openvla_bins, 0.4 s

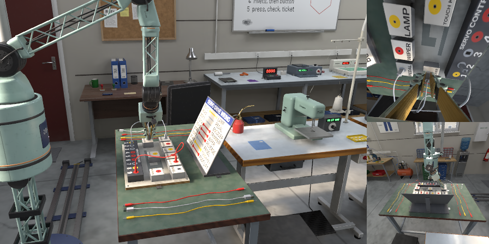R -198 76 1777, -11 65 75, -98 8 -20, 14. Base. Camera 1556, 0 -94 -34

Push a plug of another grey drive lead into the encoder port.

128 136 131 128 128 128 0 128 128 128
